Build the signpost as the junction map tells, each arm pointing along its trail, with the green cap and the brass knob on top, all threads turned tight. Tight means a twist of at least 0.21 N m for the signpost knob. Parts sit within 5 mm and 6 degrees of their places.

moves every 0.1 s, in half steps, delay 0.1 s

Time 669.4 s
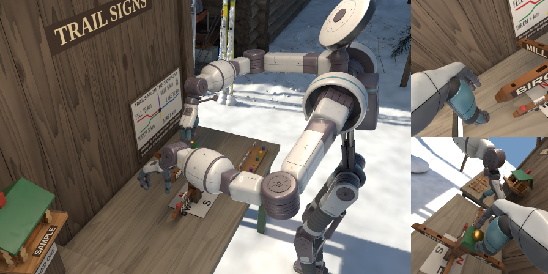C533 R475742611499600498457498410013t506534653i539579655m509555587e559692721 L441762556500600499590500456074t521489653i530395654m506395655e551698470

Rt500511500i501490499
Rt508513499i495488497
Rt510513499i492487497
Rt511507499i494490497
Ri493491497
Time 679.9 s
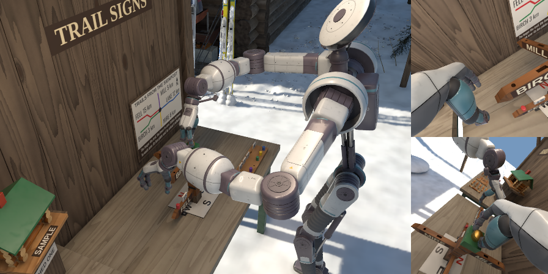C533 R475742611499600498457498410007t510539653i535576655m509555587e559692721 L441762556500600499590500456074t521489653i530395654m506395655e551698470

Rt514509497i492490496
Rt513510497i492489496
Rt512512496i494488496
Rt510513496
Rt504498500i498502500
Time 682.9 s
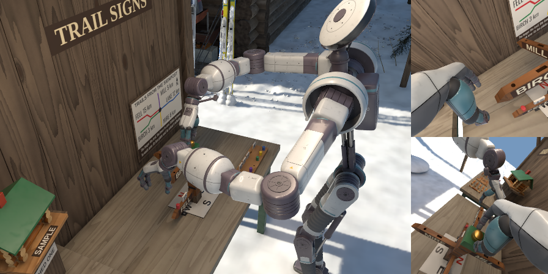C533 R475742611499600498457498410014t508533654i537580655m509555587e559692721 L441762556500600499590500456074t521489653i530395654m506395655e551698470

Rt492510499i509490499
Rt502512499i500489498
Rt509513499i493487497
Rt510512499i492487497
Rt511507500i493490497
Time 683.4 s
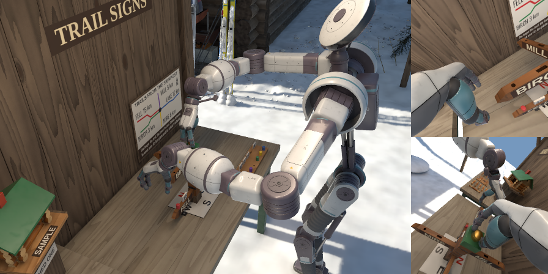C533 R475742611499600498457498410000t505543653i541572655m509555587e559692721 L441761556500600499590500456074t521489653i530395654m506395655e551698470

Ri493491497
Rt512506499i492491496
Rt514507498i492491496
Rt514508497i491490495
Rt514509497i492490496
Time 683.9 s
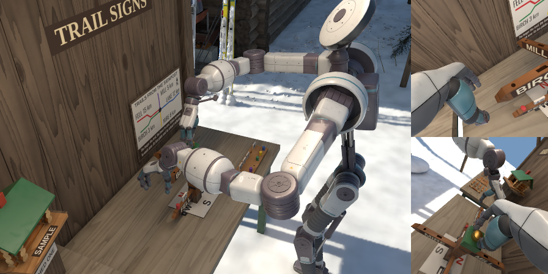C533 R475742611499600498457498410010t513537654i532578655m509555587e559692721 L441762556500600499590500456074t521489653i530395654m506395655e551698470

Rt513511497i493489496
Rt511512496i495488496
Rt509513496
Rt503498499i498502499
Rt501495500i500505500
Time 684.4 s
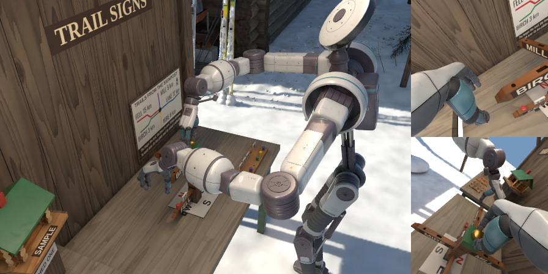C533 R475742611499600498457498410015t522533653i524581654m509555587e559692721 L441762556500600499590500456074t521489653i530395654m506395655e551698470

Rt498496500i502504500
Rt492499500i508501500
Rt485504500i514496500
Rt482509500i516492500
Rt487510500i511491500
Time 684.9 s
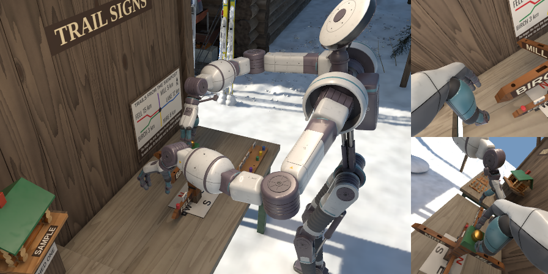C533 R475742611499600498457498410011t505535654i540578655m509555587e559692721 L441761556500600499590500456074t521489653i530395654m506395655e551698470

Rt497511500i503490499
Rt507512499i496488497
Rt511513498i492487496
Rt511506500i493490497
Rt511506500
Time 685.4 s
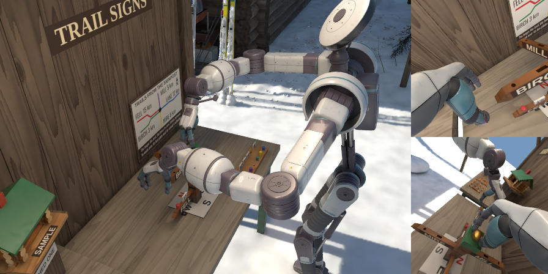C533 R475742611499600498457498410001t506543653i540573655m509555587e559692721 L441761556500600499590500456074t521489653i530395654m506395655e551698470

Rt512505499i494491496
Rt513506498i493491496
Rt514507498i491491496
Rt514508497i491490496
Rt514510497i492489496
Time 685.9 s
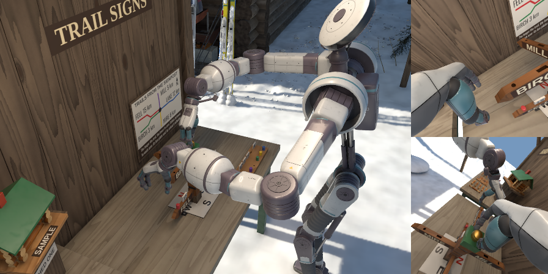C533 R475742611499600498457498410009t513537653i532578655m509555587e559692721 L441762556500600499590500456074t521489653i530395654m506395655e551698470

Rt513511497i494488496
Ri496488496
Rt505499499i497501499
Rt502496499i499504499
Ri500504500
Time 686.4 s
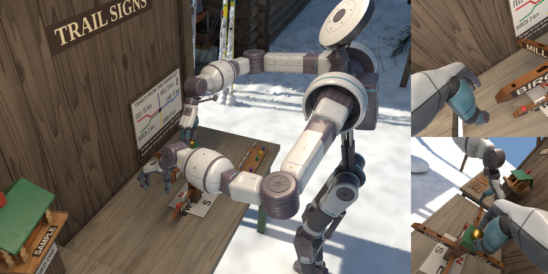C533 R475742611499600498457498410017t521532653i524582654m509555587e559692721 L441761556500600499590500456074t521489653i530395654m506395655e551698470

Rt495498500i505502500
Rt487502500i512498500
Rt482507500i517493500
Rt485510500i515491500
Rt494510500i507491500
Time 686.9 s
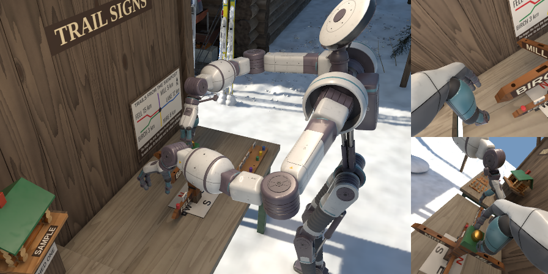C533 R475742611499600498457498410010t504536653i541578655m509555587e559692721 L441762556500600499590500456074t521489653i530395654m506395655e551698470

Rt504512500i498489498
Rt510513499i493487497
Rt511508500i492489497
Rt511507500i493490497
Rt512506499i493491496
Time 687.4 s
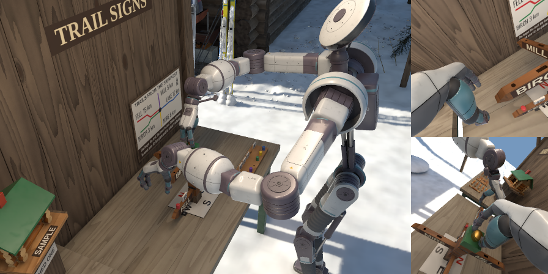C533 R475742611499600498457498410002t506542654i540573655m509555587e559692721 L441761556500600499590500456074t521489653i530395654m506395655e551698470

Rt513507499i493491496
Rt514507498i492491496
Rt514508497i491491495
Rt514509497i491490496
Rt513511497i493488496
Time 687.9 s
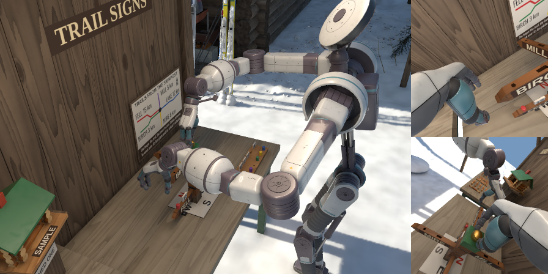C533 R475742611499600498457498410010t514536653i530578655m509555587e559692721 L441762556500600499590500456074t521489653i530395654m506395655e551698470

Rt512512496i495488496
Rt506499500i497500500
Rt504497500i499503500
Rt502495500i500505500
Rt498497499i503503499
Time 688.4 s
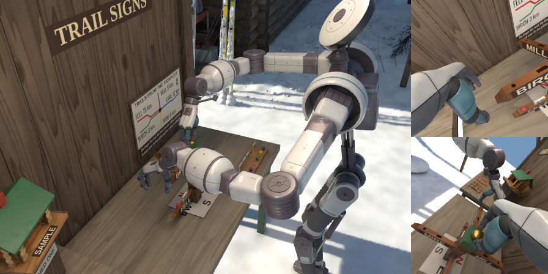C533 R475742611499600498457498410018t522531653i524583655m509555587e559692721 L441761556500600499590500456074t521489653i530395654m506395655e551698470

Rt490500500i509500500
Rt483505500i515495500
Rt482509500i516491500
Rt489510500i510490500
Rt500511500i501490499
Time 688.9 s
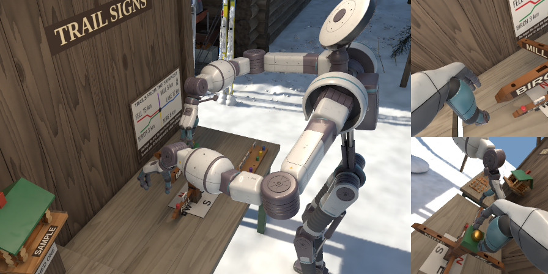C533 R475742611499600498457498410008t502537653i542576655m509555587e559692721 L441762556500600499590500456074t521489653i530395654m506395655e551698470

Rt509513499i495488497
Rt511513499i492486496
Rt511507500i494490497
Rt511506499i493490496
Rt512506499i492491496
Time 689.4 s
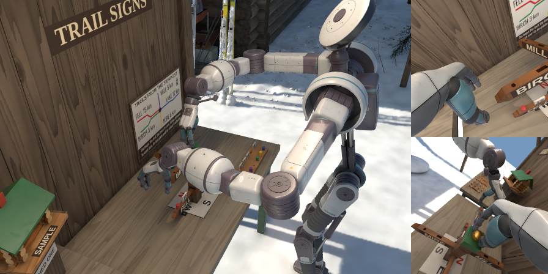C533 R475742611499600498457498410003t507542654i539574655m509555587e559692721 L441761556500600499590500456074t521489653i530395654m506395655e551698470

Rt513506498i492491496
Rt514507498i492490496
Rt514509497i492490496
Rt513510497i492489496
Rt512512496i494488495
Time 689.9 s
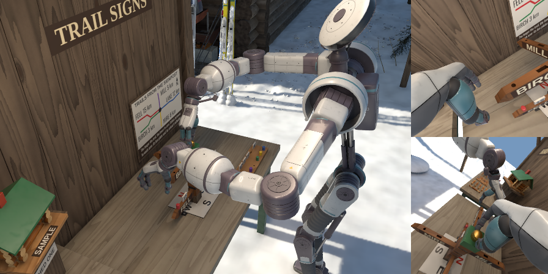C533 R475742611499600498457498410011t516535654i529579655m509555587e559692721 L441762556500600499590500456074t521489653i530395654m506395655e551698470

Rt510513496i497487496
Rt503498499i498501499
Rt501495500i499504500
Rt499496500i501504500
Rt494498500i507502500
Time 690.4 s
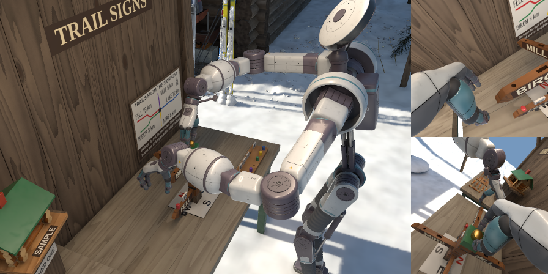C533 R475742611499600498457498410018t521531653i524583655m509555587e559692721 L441761556500600499590500456074t521489653i530395654m506395655e551698470

Rt486503500i513497500
Rt482508500i516492500
Rt486510500i513490500
Rt496511500i505491499
Rt505512499i497489497
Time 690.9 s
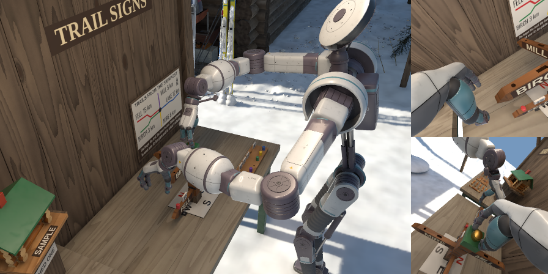C533 R475742611499600498457498410003t503541653i543573655m509555587e559692721 L441762556500600499590500456074t521489653i530395654m506395655e551698470

Rt510513499i492487497
Rt511507499i493490497
hold
Rt512506499i494491496
Rt512506499i492491496
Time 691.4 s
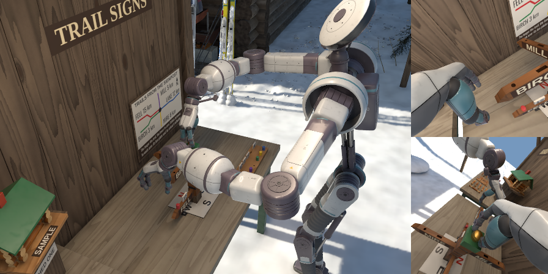C533 R475742611499600498457498410003t508541653i539574655m509555587e559692721 L441762556500600499590500456074t521489653i530395654m506395655e551698470

Rt513507498i491491496
Rt514508498i491491496
Rt514510497i492490496
Rt513511497i493489496
Rt512513496
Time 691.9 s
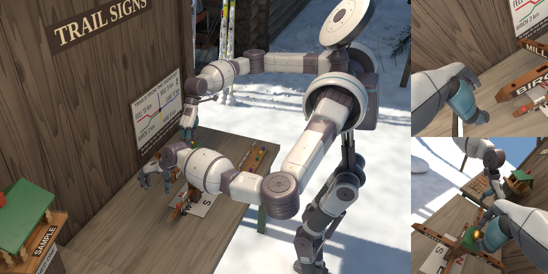C533 R475742611499600498457498410012t517535654i527579655m509555587e559692721 L441762556500600499590500456074t521489653i530395654m506395655e551698470

Rt505499499i497500499
Rt502497499i500503499
Rt500496500i500504500
Rt496498500i504503500
Rt489501500i511499500
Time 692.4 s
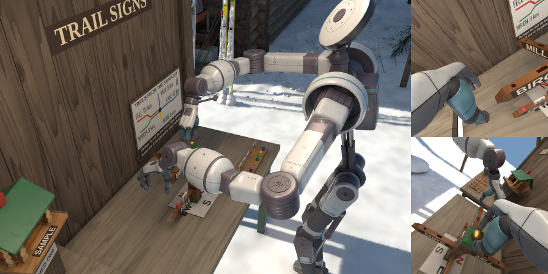C533 R475742611499600498457498410018t521530653i524583655m509555587e559692721 L441761556500600499590500456074t521489653i530395654m506395655e551698470

Rt483506500i516494500
Rt484510500i516491500
Rt491510500i508491500
Rt501511499i499489498
Rt509513499i493487497
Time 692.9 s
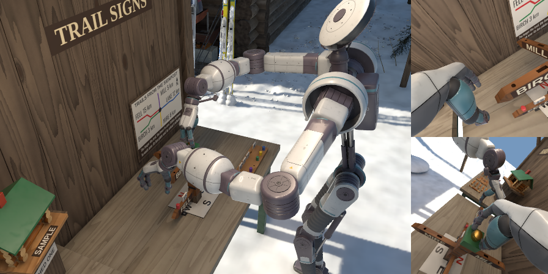C533 R475742611499600498457498410003t503541653i543573655m509555587e559692721 L441761556500600499590500456074t521489653i530395654m506395655e551698470

Rt510512498i492487496
Rt511506500i493490497
Rt512506500i494491497
Rt513505499i493491496
Rt514506498i492491496
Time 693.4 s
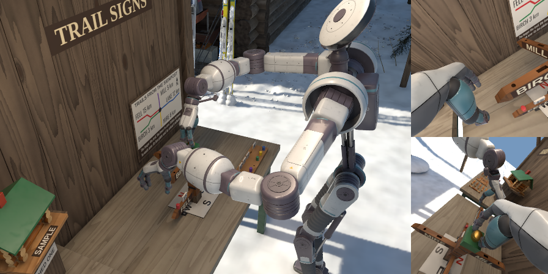C533 R475742611499600498457498410004t508541653i537575655m509555587e559692721 L441762556500600499590500456074t521489653i530395654m506395655e551698470

Rt514507497i491491495
Rt514508497i492490495
Rt514510497i493489496
Rt513512497i495488496
hold
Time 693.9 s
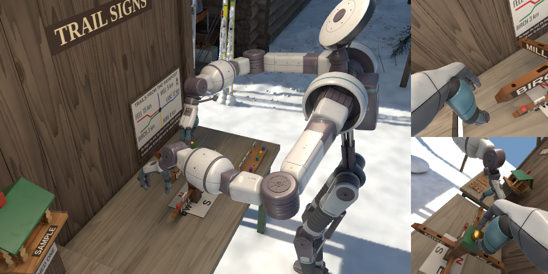C533 R475742611499600498457498410012t519535653i525580655m509555587e559692721 L441762556500600499590500456074t521489653i530395654m506395655e551698470

Rt502498500i498502500
Rt500495500i500504500
Rt498495500i502504500
Rt492499500i508501500
Rt485504500i514496500
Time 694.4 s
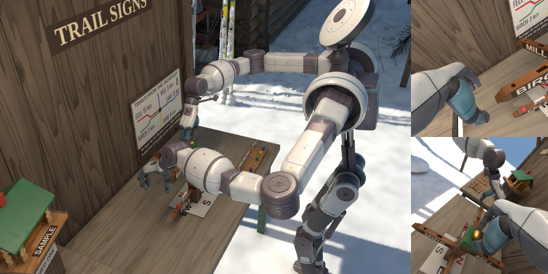C533 R475742611499600498457498410018t517531653i529583655m509555587e559692721 L442761556500600499590500456074t521489653i530395654m506395655e551698470

Rt482509500i516491500
Rt488510500i512490500
Rt497511499i503490499
Rt507512499i496489497
Rt510513498i492487496
